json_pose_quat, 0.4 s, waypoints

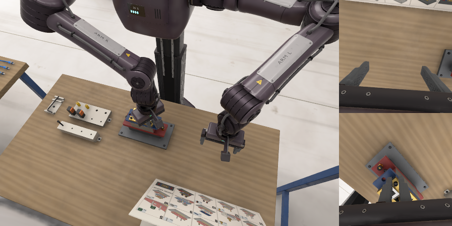R 403 89 151, 0 0 -100, 81 -59 1, 12. L 423 362 172, 0 0 -100, 1 -100 0, 110. Base. Camera 709 287 857, -46 -18 -87, -31 95 -3
{"right": {"position": [0.403, 0.089, 0.151], "rotation": [0.003, 0.892, 0.451, 0.000], "gripper": 0.012}, "left": {"position": [0.423, 0.362, 0.172], "rotation": [0.001, 1.000, 0.003, -0.001], "gripper": 0.110}, "base": [0.000, 0.000, 0.000]}

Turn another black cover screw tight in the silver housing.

{"right": {"position": [0.405, 0.088, 0.151], "rotation": [0.003, 0.931, 0.365, -0.001], "gripper": 0.000}}
